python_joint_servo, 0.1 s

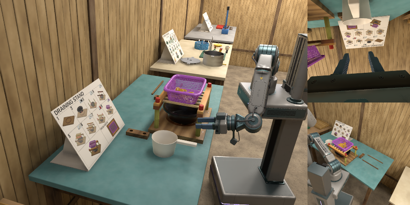R joints -64 63 4 73 -90 78 134, 525 514 194, 94 -27 -20, 27 96 0, 46. Torso joints 532. Base. Camera 728 1535 771, 0 -90 -43, -100 -2 4
arm.servo_j([-1.110, 1.097, 0.075, 1.270, -1.578, 1.370, 2.347])
arm.gripper.move(0.046)
torso.move(0.532)
base.move(0.000, 0.000, 0.000)

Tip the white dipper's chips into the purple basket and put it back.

finish()
